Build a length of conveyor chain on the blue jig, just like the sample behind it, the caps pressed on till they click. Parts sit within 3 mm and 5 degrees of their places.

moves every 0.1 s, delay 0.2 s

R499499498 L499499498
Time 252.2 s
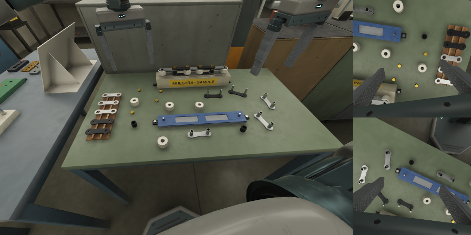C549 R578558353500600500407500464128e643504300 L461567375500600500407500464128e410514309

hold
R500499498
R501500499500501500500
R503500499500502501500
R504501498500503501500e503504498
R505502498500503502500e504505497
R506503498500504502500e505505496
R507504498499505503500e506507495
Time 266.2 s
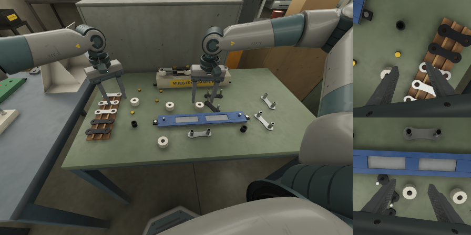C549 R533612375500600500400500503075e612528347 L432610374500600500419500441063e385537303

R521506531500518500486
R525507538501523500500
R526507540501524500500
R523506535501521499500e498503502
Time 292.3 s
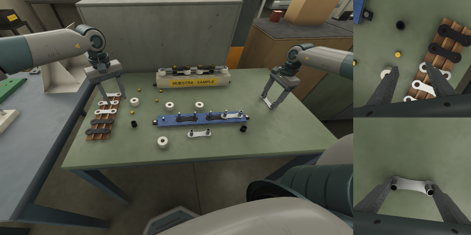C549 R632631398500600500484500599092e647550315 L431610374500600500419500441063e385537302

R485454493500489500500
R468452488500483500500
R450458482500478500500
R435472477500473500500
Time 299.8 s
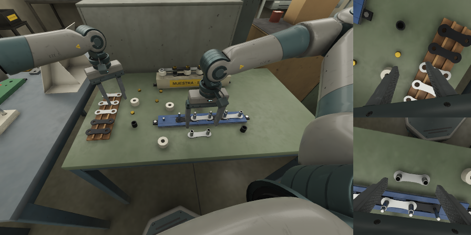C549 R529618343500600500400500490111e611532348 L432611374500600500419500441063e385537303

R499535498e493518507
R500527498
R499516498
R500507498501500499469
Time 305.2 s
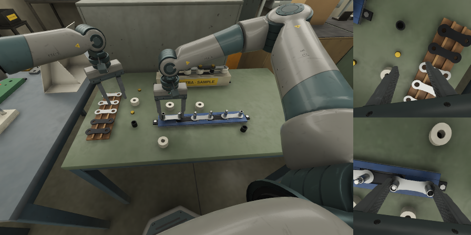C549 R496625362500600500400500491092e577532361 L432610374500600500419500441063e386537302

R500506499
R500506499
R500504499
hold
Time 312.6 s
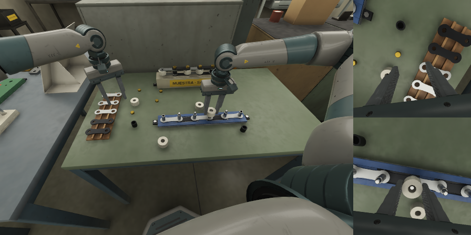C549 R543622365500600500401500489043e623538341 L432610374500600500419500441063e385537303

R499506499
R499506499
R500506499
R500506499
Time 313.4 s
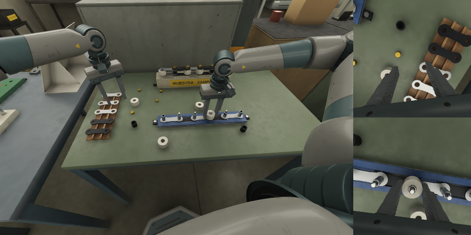C549 R543627365500600500401500489043e622540342 L432610374500600500419500441063e385537303

hold
hold
R499499499
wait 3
R500499499500500500511
hold
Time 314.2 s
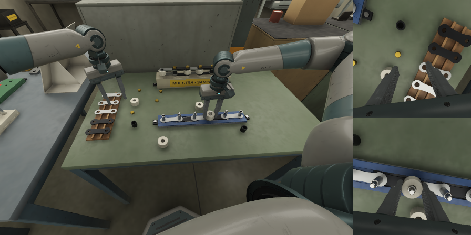C549 R543627366500600500401500489043e622540342 L432610374500600500419500441063e385537303

hold
hold
R500498498500500500503 L500499499
R499492498 L502500504
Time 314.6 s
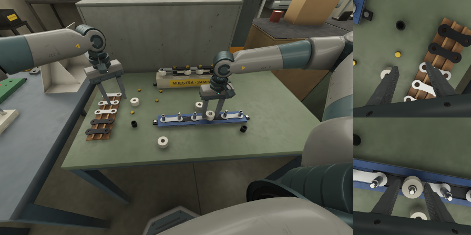C549 R543628366500600500401500489054e622540342 L432610374500600500419500441063e385537303

R499484500500501500500 L506502510
R494476511500508500500 L512506521
R488471525500518500505 L518509531
R480475540500530500500 L522511539
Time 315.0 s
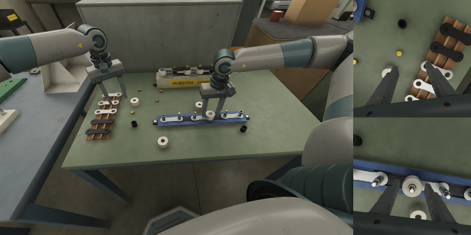C549 R543624367500600500400500492057e622539342 L434611378500600500419500441063e389538305

R475482550500538500500e464486522 L523512542
R476489548501535500500 L520510537
R481493538501526500500 L516507528
R488495522501515500500 L510503516
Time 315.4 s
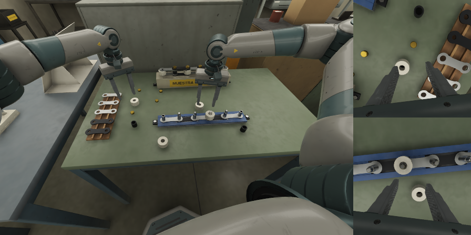C549 R536617381500600499404500528062e613534348 L441615391500600499419499441063e405543313

R494497510
hold
hold
hold
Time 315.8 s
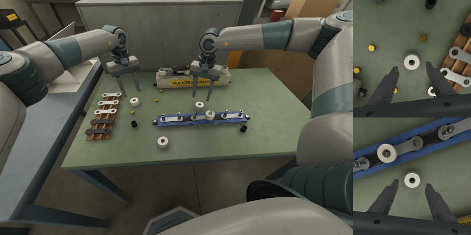C549 R533616387500600500408500540062e608533350 L443616395500600500419500441063e411544316

R500508499
R501519499
R501532499
R501539499
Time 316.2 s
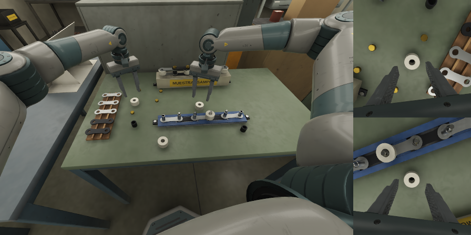C549 R533620387500600500408500540062e608535350 L443616395500600500419500441063e411544316

R500537499
R499529499e494511505
R499516499e494505504
R499506499501500500470e497502502
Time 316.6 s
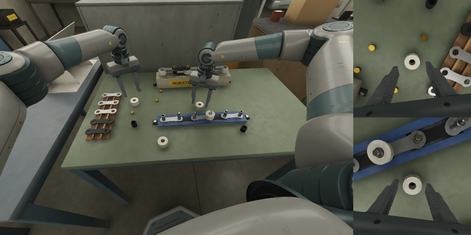C549 R534631387500600499408500540062e607540352 L443616395500600500419500441063e411544316

hold
R500500498
hold
R500498498
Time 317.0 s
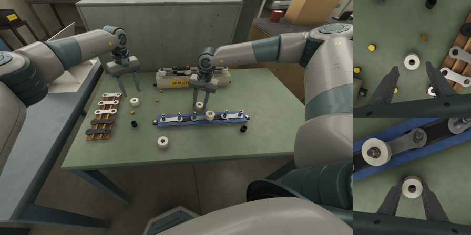C549 R533633387500600500408500540043e607541352 L443616395500600500419500441063e411544316

R500491498
R501481498
R505463497
R514450493
R532448486
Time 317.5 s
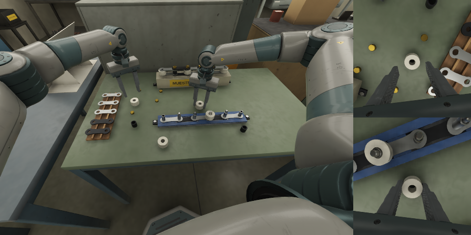C549 R534628387500600500408500540043e608539351 L443616395500600500419500441063e411544316

R550455478e546490467
R566471472e557500457
R574485468e561510450
R577496467
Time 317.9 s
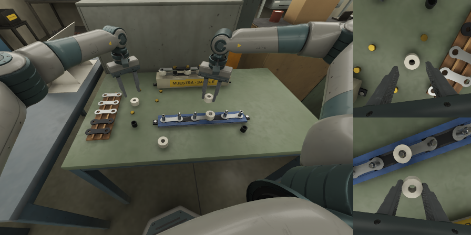C549 R548613382499600501408499540043e623535341 L443616395500600500419500441063e411544316

R574501468
R564506472
R551511477
R534515484
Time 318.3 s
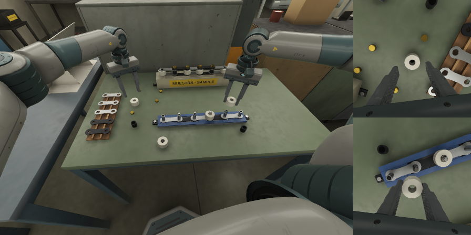C549 R572613372499600501408499540043e642543322 L443616395500600500419500441063e410544316

R519516491
R508511495
hold
R500501498
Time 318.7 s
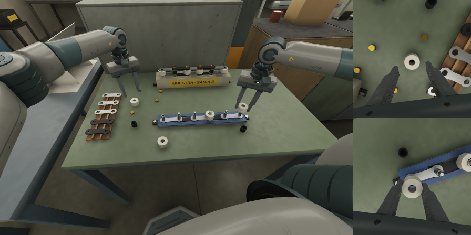C549 R581618368500600500408500540043e647547315 L443616395500600500419500441063e410544316

hold
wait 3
R500500500
R500502501
R500505500
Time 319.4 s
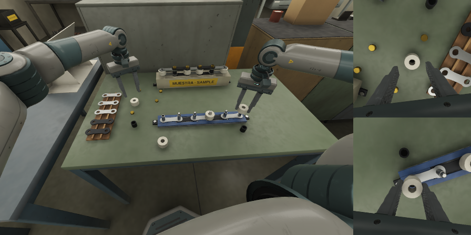C549 R581619368500600500408500540043e648548315 L443616395500600500419500441063e410544316

R500506499
R499506499500500500500
R499506499
R499506499
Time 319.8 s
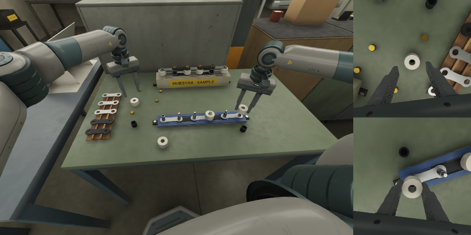C549 R581621368500600500408500540043e647548315 L443616395500600500419500441063e410544316

R500506499
R500506499
R500506499
R499506498
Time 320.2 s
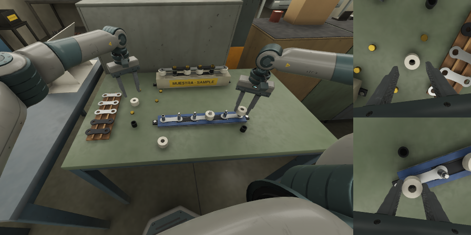C549 R581623369500600500408500540043e647548315 L443616395500600500419500441063e410544316

R499506498
R499506498
R500506499
R500505499
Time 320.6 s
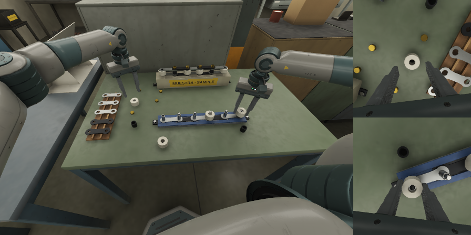C549 R581626368500600500408500540043e647549315 L443616395500600500419500441063e410544316

R500504499
hold
hold
hold
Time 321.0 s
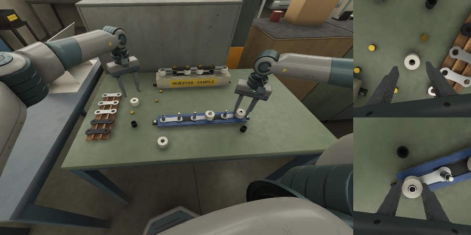C549 R581628369500600500408500540043e647549316 L443616395500600500419500441063e410544316

R499499499500500500512
hold
hold
hold
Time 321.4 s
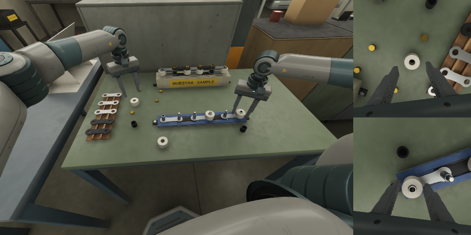C549 R581628369500600500408500540055e647549316 L443616395500600500419500441063e410544316

R499496499 L499503499
R500489499 L499512499
R499481494498498500500 L499524499
R499472485495495501500 L499536498
R499470471490489502500 L499540498
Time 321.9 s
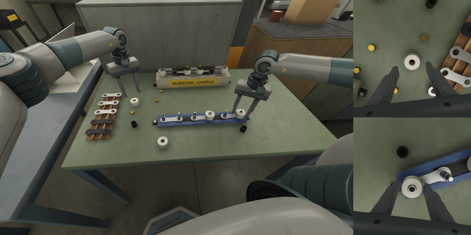C549 R581626369500600500408500540055e647549316 L443619395500600500419500441063e410546316

R499475456485483504500 L499535498
R499483449482481505500 L500524499
R499489454485484505500
R499493466489489504489 L500505498501500499470
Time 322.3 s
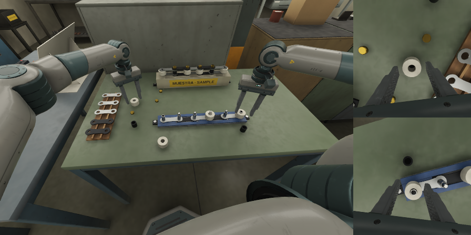C549 R581617357497599486403501525055e649549313 L443632395500600500419500441063e411553317

hold
hold
R500498496 L499499499500500500500
hold
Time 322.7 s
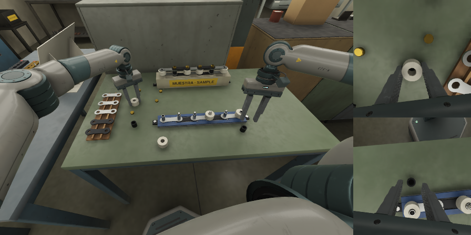C549 R581616349496597476401500515044e650550311 L443633395501600500419501441043e410554317

hold
L500496498
R499499499 L500488498
L504476495
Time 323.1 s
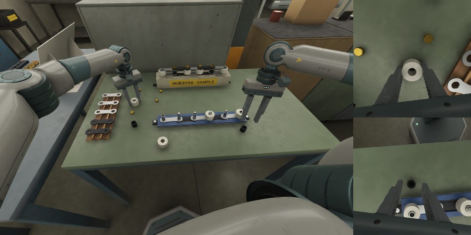C549 R581616349496597476401500515044e650550311 L443633395500600500419500441043e411554317

L512463489
L525458478
L540463465
L552474455
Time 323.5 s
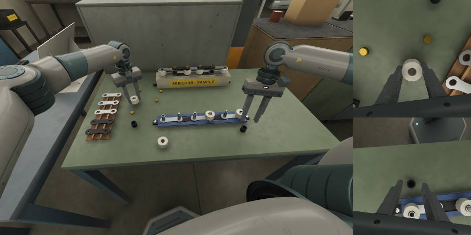C549 R581616349496597476401500515044e650550311 L447624393500600501419500441043e409548316

L560485449
L563491447e509486502
L563495447
L558496450
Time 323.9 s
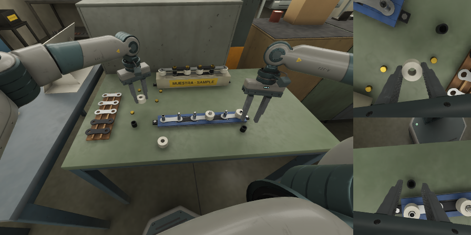C549 R581616349496597476401500515044e650550311 L465617378500600501419500441043e407541315

L550499457
L537502467
L525506478
L514507487
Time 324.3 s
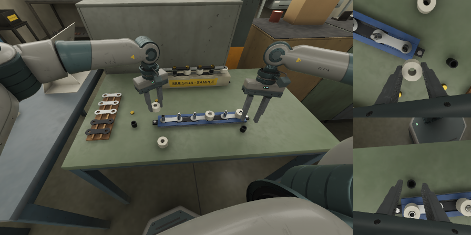C549 R581616349496597476401500515044e650550312 L481617365500600501419500441043e412539316

hold
L502502496
hold
hold
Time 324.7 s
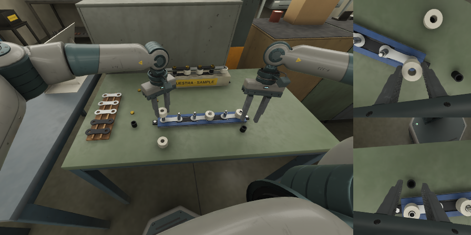C549 R581616349496597476401500515044e650550311 L486619361500600500419500441043e413540317

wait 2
L500500499
L500502499
L500504499
L500505499
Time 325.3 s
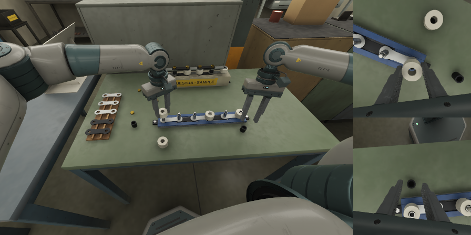C549 R581616349496597476401500515044e650550311 L486619361500600500419500441043e413540317

L499506498
L499506498
L499506498
L499506499
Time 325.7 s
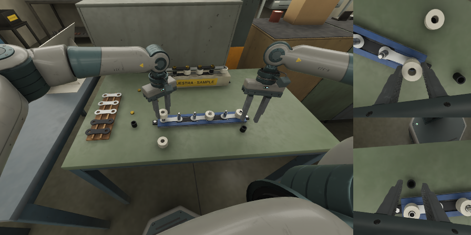C549 R581616349496597476401500515044e650550311 L486621361500600500419500441043e413541317

L500506499
L500506499
L500507499
L499507499
